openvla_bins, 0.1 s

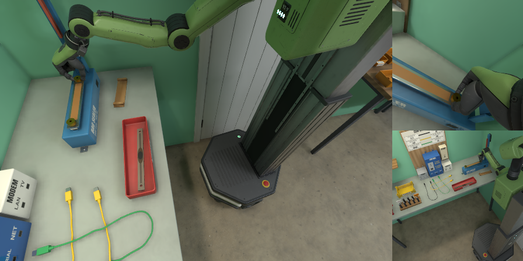R -435 -193 696, -4 50 86, -99 7 -9, 10, tips 14 29 124, 15 63 125, 6 45 63, -10 42 56. Base. Camera 1419, 4 -55 -84

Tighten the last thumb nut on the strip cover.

128 128 128 136 120 120 28 127 126 128 128 131 128 128 128 128 128 127 129 128 128 128
